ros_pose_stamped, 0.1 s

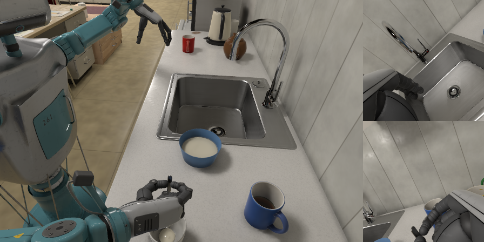R 618 -329 168, 12 91 -40, 99 -12 3, 0, tips 18 35 107, 20 53 108, 6 38 69. L 473 276 249, 0 0 -100, -100 0 0, 96, tips 15 12 123, 21 -106 124, 4 -106 125. Camera 651 -619 560, -5 79 -61, 100 8 3
right_pose: {position: {x: 0.6177, y: -0.3288, z: 0.1679}, orientation: {x: -0.620, y: -0.563, z: -0.418, w: 0.352}}
right_gripper: {position: 0.0000}
right_thumb: {thumb_x: 0.0182, thumb_y: 0.0346, thumb_z: 0.1070}
right_index: {index_x: 0.0195, index_y: 0.0532, index_z: 0.1078}
right_middle: {middle_x: 0.0056, middle_y: 0.0377, middle_z: 0.0686}
left_pose: {position: {x: 0.4734, y: 0.2762, z: 0.2493}, orientation: {x: -0.708, y: 0.706, z: 0.000, w: 0.000}}
left_gripper: {position: 0.0960}
left_thumb: {thumb_x: 0.0152, thumb_y: 0.0120, thumb_z: 0.1231}
left_index: {index_x: 0.0212, index_y: -0.1057, index_z: 0.1242}
left_middle: {middle_x: 0.0041, middle_y: -0.1062, middle_z: 0.1253}

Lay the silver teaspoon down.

right_pose: {position: {x: 0.6173, y: -0.3194, z: 0.1685}, orientation: {x: -0.639, y: -0.589, z: -0.377, w: 0.319}}
right_thumb: {thumb_x: 0.0182, thumb_y: 0.0385, thumb_z: 0.1052}
right_index: {index_x: 0.0198, index_y: 0.0500, index_z: 0.1056}
right_middle: {middle_x: 0.0056, middle_y: 0.0376, middle_z: 0.0687}
left_pose: {position: {x: 0.4733, y: 0.2765, z: 0.2492}, orientation: {x: -0.708, y: 0.707, z: 0.000, w: 0.000}}
